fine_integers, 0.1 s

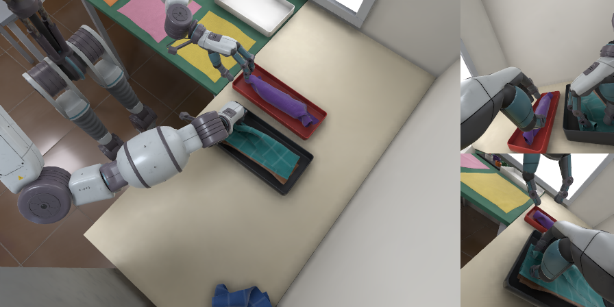R 486 200 34, -1 3 -100, -4 100 3, 32, tips 21 32 153, 30 84 155, 6 84 154. L 418 328 135, 59 0 -81, -73 -41 -54, 44, tips 22 -26 153, 30 -90 155, 6 -91 154. Base. Camera 784 -165 1047, -21 27 -94, 78 63 0
48558,19985,3374,707,-31295,-471,3219,2127,3184,15331,3011,8446,15469,569,8441,15432,41776,32848,13450,-22710,14653,-7488,4439,2170,-2584,15267,3013,-9039,15458,573,-9085,15439,0,0,0

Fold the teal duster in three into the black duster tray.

48555,19769,3378,704,-31291,-468,3600,2126,2917,15331,3012,8717,15470,569,8711,15432,41777,32842,13456,-22710,14652,-7488,4438,2183,-2563,15269,3006,-8995,15453,575,-9091,15435,1,6,0
